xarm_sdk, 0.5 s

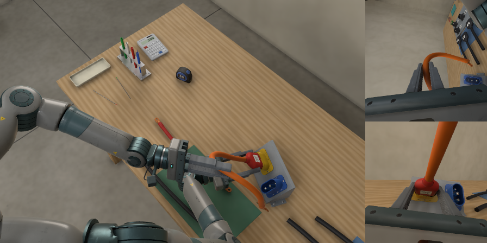R 484 -573 97, 25 -97 3, -97 -25 -2, 63. L 329 -438 381, -24 -97 -3, -31 11 -95, 18. Camera -50 -337 1288, 52 2 -86, -2 -100 -3
right.set_servo_cartesian([483.8, -572.7, 97.4, -39.9, -87.9, 144.6])
right.set_gripper_position(421)
left.set_servo_cartesian([329.5, -438.1, 381.0, -92.0, -18.9, 166.9])
left.set_gripper_position(122)

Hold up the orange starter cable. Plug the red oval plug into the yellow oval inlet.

right.set_servo_cartesian([484.5, -574.2, 98.1, -113.8, -88.3, 217.9])
right.set_gripper_position(507)
left.set_servo_cartesian([333.3, -445.7, 381.7, -92.6, -18.5, 167.8])
left.set_gripper_position(0)
